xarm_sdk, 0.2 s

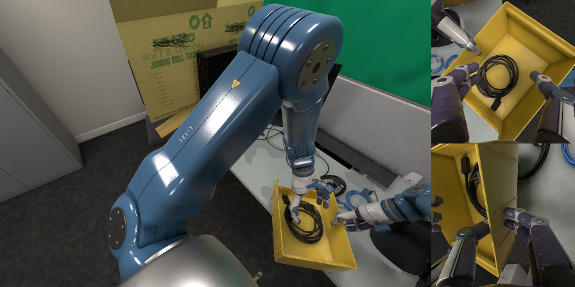R 580 21 144, -36 35 -86, 63 -59 -50, 0, tips 0 -9 144, 12 8 145, -12 8 145. L 505 97 207, 2 -52 -86, -99 11 -9, 87, tips 0 56 146, 12 -48 147, -12 -48 147. Camera 125 66 770, 38 58 -72, 82 -57 -2
right.set_servo_cartesian([579.6, 21.1, 144.3, -149.8, -0.7, 46.7])
right.set_gripper_position(0)
right.move_thumb(0.0, -8.9, 144.1)
right.move_index(11.5, 8.1, 145.1)
right.move_middle(-11.5, 8.2, 145.5)
left.set_servo_cartesian([504.9, 97.3, 206.7, -174.1, -30.6, -99.2])
left.set_gripper_position(589)
left.move_thumb(0.0, 56.1, 145.8)
left.move_index(11.5, -48.4, 146.6)
left.move_middle(-11.5, -48.5, 146.8)

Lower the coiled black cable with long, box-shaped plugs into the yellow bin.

right.set_servo_cartesian([576.0, 20.8, 144.0, -148.7, -0.2, 46.5])
right.move_thumb(0.0, 14.8, 129.7)
right.move_index(11.5, -12.8, 134.2)
right.move_middle(-11.5, -13.9, 133.5)
left.set_servo_cartesian([490.3, 112.4, 221.1, -166.9, -30.6, -113.4])
left.set_gripper_position(475)
left.move_thumb(0.0, 48.1, 145.9)
left.move_index(11.5, -36.4, 146.7)
left.move_middle(-11.5, -36.5, 146.8)
